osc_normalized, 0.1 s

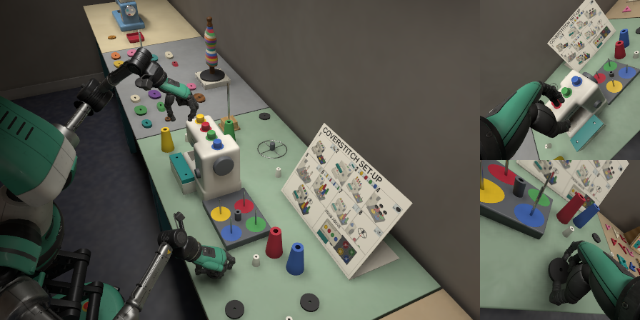R 614 -130 8, 1 0 -100, 100 1 1, 28, tips 16 17 108, 16 77 108, 7 44 64, -10 41 57, -21 40 52. L 558 264 317, -1 0 -100, -100 0 1, 39, tips 15 -20 125, 24 -73 126, 6 -74 126, -10 -40 66, -21 -39 60. Base. Camera 586 -825 1008, 12 77 -63, 99 -15 0

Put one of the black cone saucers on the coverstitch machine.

[0.018, 0.025, 0.087, 0.000, 0.000, 0.000, 0.72, 0.000, 0.000, 0.000, 0.000, 0.000, 0.000, 0.000, 0.005, -0.006, 0.003, 0.011, -0.003, -0.003, 0.008, -0.011, 0.000, 0.000, 0.000, 0.000, 0.000, 0.000, 0.19, 0.000, 0.000, 0.000, 0.000, 0.000, 0.000, 0.000, 0.000, 0.000, 0.000, 0.000, 0.000, 0.000, 0.000, 0.000, 0.000, 0.000, 0.000]
